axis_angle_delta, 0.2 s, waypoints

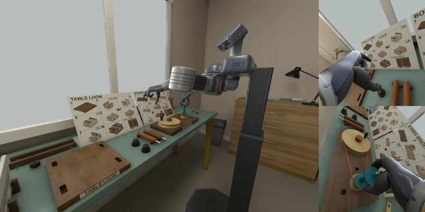R 483 -204 171, -2 1 -100, 50 86 0, 51, tips 15 13 124, 25 82 125, 6 75 125, -10 43 56, -22 42 51. L 461 339 300, 39 13 -91, -76 -51 -40, 57, tips 15 2 124, 15 -96 125, 6 -44 74, -10 -40 66, -22 -39 60. Base. Camera -133 910 438, 65 -73 -21, -75 -66 0

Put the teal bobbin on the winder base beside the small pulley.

right position: 0.0 0.0 0.0; gripper: 7.5; thumb: 0.0 -1.2 0.0; index: -0.1 1.1 0.0; middle: 0.0 1.6 0.0; ring: 0.0 -0.1 0.3; little: 0.0 -0.1 0.3
left position: 0.0 0.0 0.0; gripper: 5.7; thumb: 0.0 0.0 0.1; index: 0.0 0.0 0.0; middle: 0.0 0.0 -0.1; ring: 0.0 0.0 0.0; little: 0.0 0.0 0.0
base: 0.0 0.0 0.0
